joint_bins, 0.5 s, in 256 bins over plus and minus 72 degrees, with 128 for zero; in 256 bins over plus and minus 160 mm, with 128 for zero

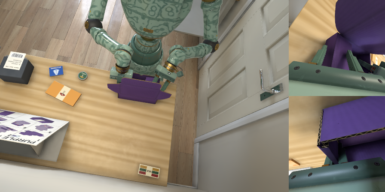R joints 41 13 -49 98 49 -109 -100, 533 -67 28, 48 4 -87, -9 100 0, 9. L joints 20 29 -37 123 28 -77 90, 500 124 69, 76 -25 -59, 8 -87 48, 56. Torso joints 338. Base. Camera 933 38 948, -40 3 -92, -21 97 13

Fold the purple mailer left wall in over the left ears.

128 128 128 128 128 128 128 10 145 109 117 112 139 72 124 130 128 128 128 128
